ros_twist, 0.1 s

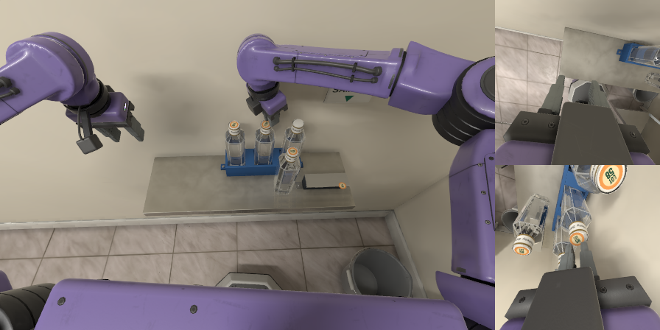R 548 -40 251, 21 -21 -96, 81 59 5, 13. L 433 294 302, 21 2 -98, 8 -100 0, 44. Base. Head 3 59. Camera 118 4 706, 52 3 -85, 5 -100 0

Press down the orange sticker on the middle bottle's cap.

right_twist: {linear: {x: 0.000, y: 0.000, z: 0.000}, angular: {x: 0.00, y: 0.00, z: 0.00}}
right_gripper: {position: 0.010}
left_twist: {linear: {x: 0.000, y: 0.000, z: 0.000}, angular: {x: 0.00, y: 0.00, z: 0.00}}
left_gripper: {position: 0.044}
cmd_vel: {linear: {x: 0.000, y: 0.000}, angular: {z: 0.00}}
head: {pan: 0.00, tilt: 0.00}
